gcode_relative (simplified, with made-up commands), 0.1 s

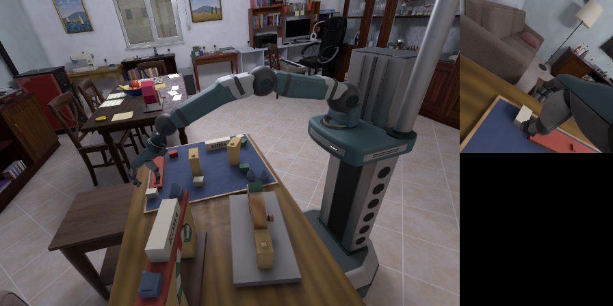R 844 -34 84, 2 10 -99, 98 -20 0, 56, tips 15 11 124, 21 82 126, 4 82 125. Base. Camera 686 688 589, -19 -83 -53, -96 28 -9

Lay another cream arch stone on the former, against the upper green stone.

G91 G1 X-0.3 Y0.0 Z-0.6 A0.0 B0.0 C0.0 S56.4
